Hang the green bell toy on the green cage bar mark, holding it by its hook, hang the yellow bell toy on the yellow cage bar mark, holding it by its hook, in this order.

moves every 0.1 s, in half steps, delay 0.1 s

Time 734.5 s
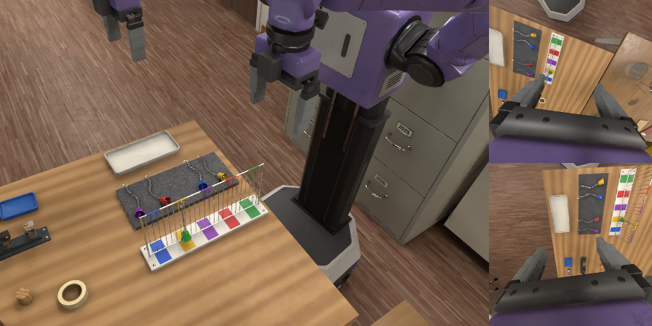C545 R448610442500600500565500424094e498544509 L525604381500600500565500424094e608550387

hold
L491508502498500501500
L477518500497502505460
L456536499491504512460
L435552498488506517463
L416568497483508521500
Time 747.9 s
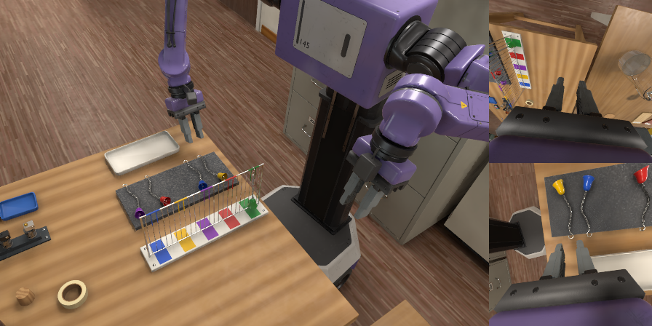C545 R480690457523592468418500443025e479561506 L561639359479597487553500415027e655601375

hold
hold
hold
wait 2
R503506495
R507514489
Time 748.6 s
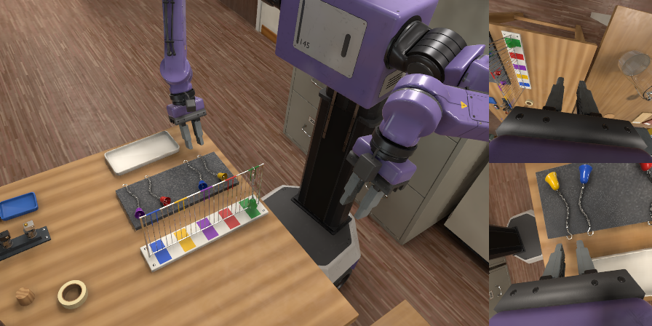C545 R480694457522592466415500447025e474567508 L561639359479597487553500415027e655600375

R510522484
R510526484
R507526487
R507524492
R503518495
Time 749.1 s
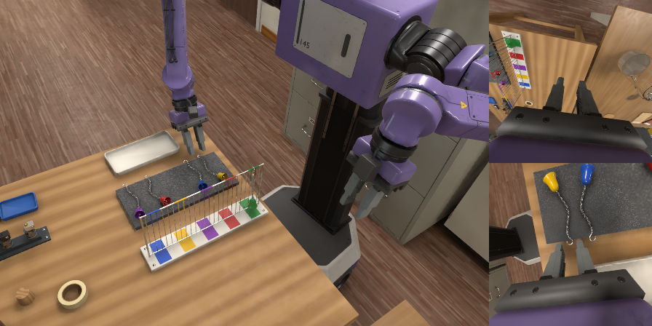C545 R482698454522592466416500446025e473570506 L561639359479597487553500415027e655600375

R502514499
hold
R500506500
hold
hold
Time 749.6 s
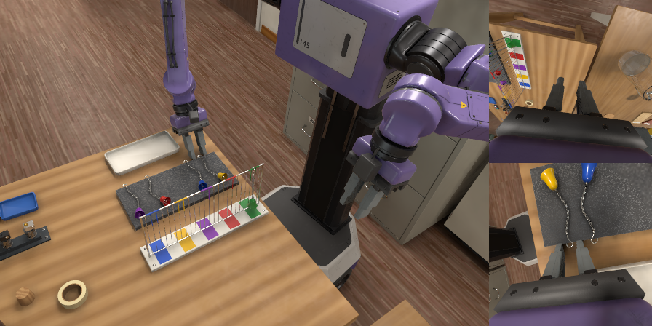C545 R482701454522592466416500446025e472573505 L561639359479597487553500415027e655600375

R500500500500500500497
hold
R500500500500500500497
hold
R500500500500500500497
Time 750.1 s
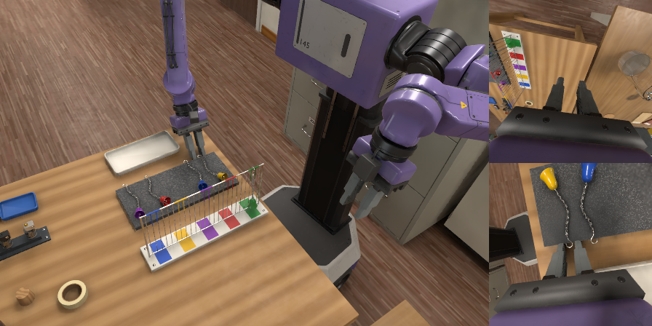C545 R482701454522591466416500446019e471573505 L561639359479597487553500415027e655601375

hold
R500500500500500500497
hold
R500500500500500500497
hold
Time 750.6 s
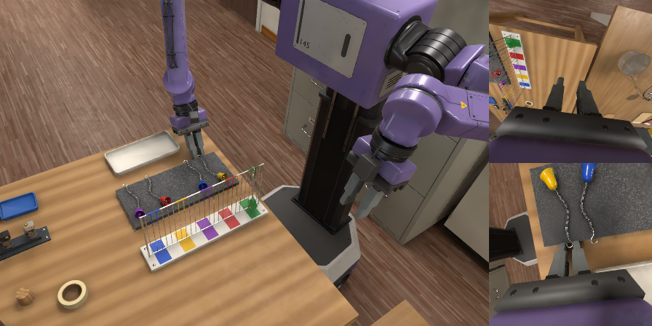C545 R482701454522591466416500446013e471573505 L561639359479597487553500415027e655600375

R500500500500500500497
hold
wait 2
Re493506513
hold
Re486512524
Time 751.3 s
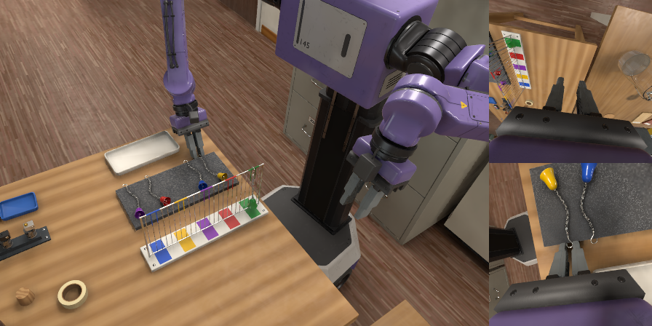C545 R482701454522592466416500446012e471573505 L561639359479597487553500415027e655601375

hold
Re485512527
R500500500
Re487514525
hold
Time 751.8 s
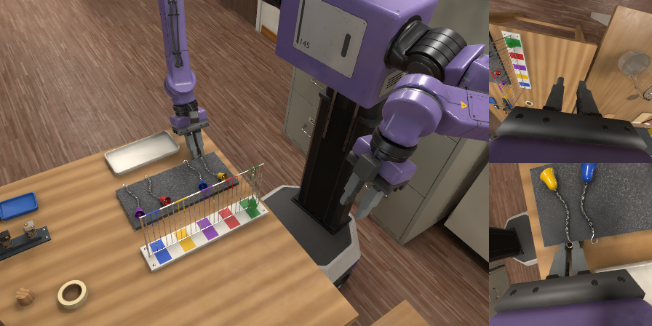C545 R482701454522592466416500446012e469575510 L561639359479597487553500415027e655600375

Re487516525
R500494500
R498480501
R500462500501496502500
R504446492504488505500
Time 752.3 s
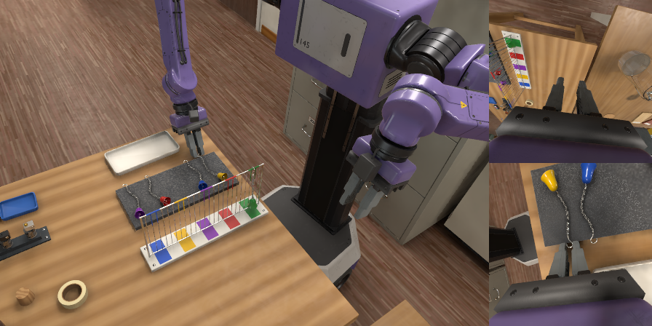C545 R482699454522591466416500446012e467577514 L561639359479597487553500415027e655600375

R512436480507480512500e536440482
R520424467512468519500e554426458
R526412455516458523500e571416445
R530400444519450528500e586414441
R530392438519448531500
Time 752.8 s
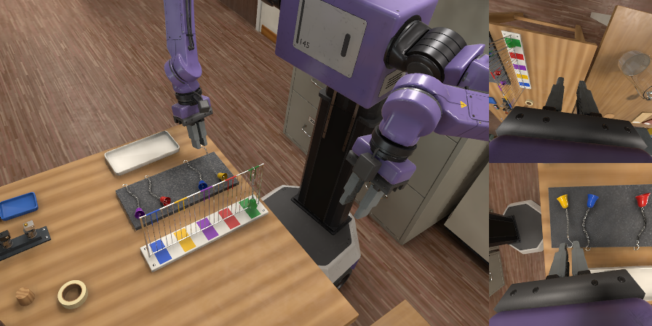C545 R485685448517595476427496431012e475564510 L561639359479597487553500415027e655600375

R528388432517446535500
R523386429513448536500
R519388424511450537500e581448470
R514388418507452538500e570460479
R509388411501454540500e564468481
